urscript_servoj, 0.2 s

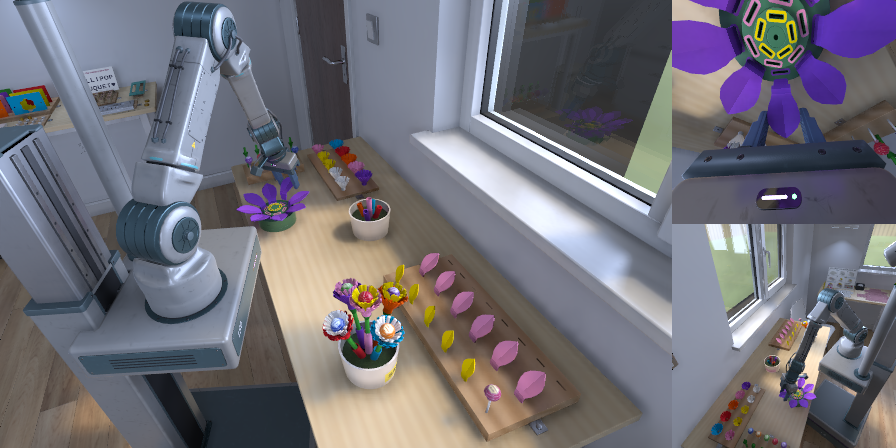R joints -67 38 9 113 -40 14 49, 217 517 61, 14 29 -95, -89 46 1, 44. Torso joints 519. Base. Camera 410 -601 704, -4 81 -59, 100 -1 -9
servoj([-1.1660, 0.6709, 0.1654, 1.9654, -0.7020, 0.2377, 0.8500])
rq_move(154)
set_torso([0.519])
set_base([0.000, 0.000, 0.0000])

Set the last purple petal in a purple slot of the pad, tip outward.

servoj([-1.1687, 0.6710, 0.1629, 1.9668, -0.7029, 0.2353, 0.8519])
set_base([0.000, 0.000, -0.0001])
